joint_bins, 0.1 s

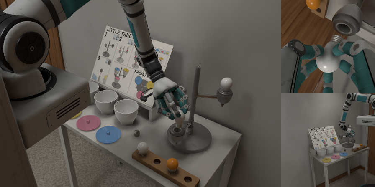R joints 1 65 92 -58 59 84, 528 -186 203, -24 -72 -65, 84 -49 24, 38, tips 0 -25 146, 25 -8 145, 16 22 146, -17 23 146, -25 -9 146. Torso joints 870. Base. Camera -235 -526 845, 69 46 -55, 56 -83 0

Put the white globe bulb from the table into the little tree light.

128 128 128 128 127 129 37 128 128 128 128 128 128 128 128 128 128 128 128 128 128 128 128 128 128 128
